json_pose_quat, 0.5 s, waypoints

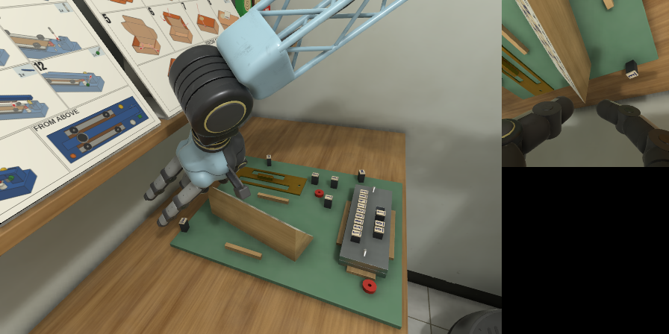R 977 212 169, 36 -37 -85, 58 81 -11, 24, tips 0 -25 176, 30 124 157, 0 22 178, -30 125 157. Camera 696 590 511, 37 -74 -56, -91 -40 -8
{"arm": {"position": [0.977, 0.212, 0.169], "rotation": [0.236, 0.282, 0.921, -0.130], "gripper": 0.024, "thumb": [0.000, -0.025, 0.176], "index": [0.030, 0.124, 0.157], "middle": [0.000, 0.022, 0.178], "ring": [-0.030, 0.125, 0.157]}}

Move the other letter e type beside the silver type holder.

{"arm": {"position": [1.065, 0.243, 0.076], "rotation": [0.329, 0.537, 0.777, -0.008], "gripper": 0.023, "ring": [-0.030, 0.124, 0.158]}}
